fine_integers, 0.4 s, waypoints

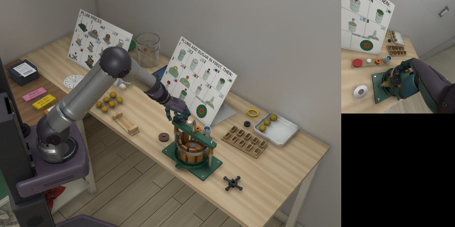R 577 70 190, 0 0 -100, 94 -34 0, 39, tips 15 19 125, 24 74 125, 6 74 125, -10 40 66, -21 39 60. Base. Camera 7 -1048 1391, 32 66 -68, 90 -43 1
57656,6979,19045,-25715,-17967,18,3941,1510,1940,12458,2415,7352,12516,615,7408,12535,-975,4000,6623,-2112,3893,5950,0,0,0

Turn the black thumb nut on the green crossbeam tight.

57661,6997,18776,-25257,-18628,37,3923,1479,1907,12481,2418,7357,12513,631,7360,12515,-980,3991,6623,-2146,3960,5872,-1,-1,0
